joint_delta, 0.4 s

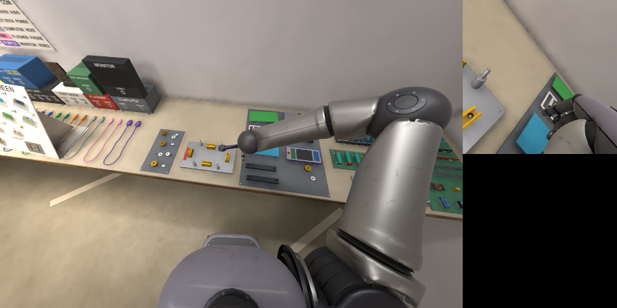R joints 119 25 45 118 56 57 -68, 483 -36 69, 1 0 -100, 99 -10 1, 61, tips 13 -11 103, 13 89 104, 5 36 62, -8 34 55. Torso joints 764. Base. Head 2 58. Camera 120 2 598, 53 2 -85, 4 -100 0

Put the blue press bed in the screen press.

R518601435489460435428501t500500500i500500500m500500500r500500500
